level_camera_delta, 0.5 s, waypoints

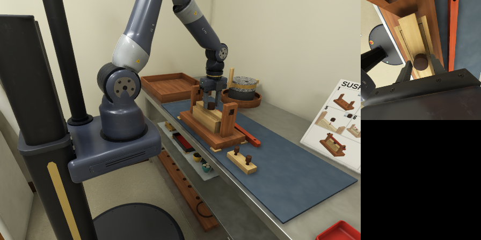R 144 338 816, 0 100 -1, 90 1 44, 50. Base. Camera 471, 1 46 89, 100 -2 0

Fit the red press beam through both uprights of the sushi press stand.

R543459520501500499486 B500500500
